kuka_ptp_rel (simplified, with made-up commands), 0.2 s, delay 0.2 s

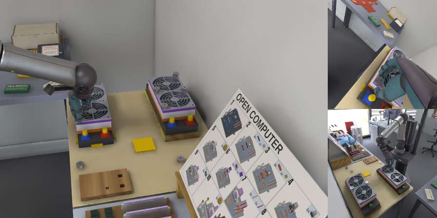R joints -11 14 -13 102 43 70 -106, 450 120 99, 0 0 -100, 4 100 0, 37, tips 15 21 124, 23 72 125, 6 72 125, -10 40 66, -22 39 60. Torso joints 501. Base. Camera 245 -1001 848, 36 76 -54, 91 -41 2

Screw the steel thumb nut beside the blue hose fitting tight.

PTP_REL {A1 0.02, A2 0.06, A3 0.02, A4 -0.05, A5 0.01, A6 0.01, A7 0.00}
GRIP(34.3)
SET_thumb({thumb_x 0.1, thumb_y 3.5, thumb_z -0.2})
SET_index({index_x -0.4, index_y -2.9, index_z -0.2})
SET_middle({middle_x 0.0, middle_y -3.0, middle_z 0.0})
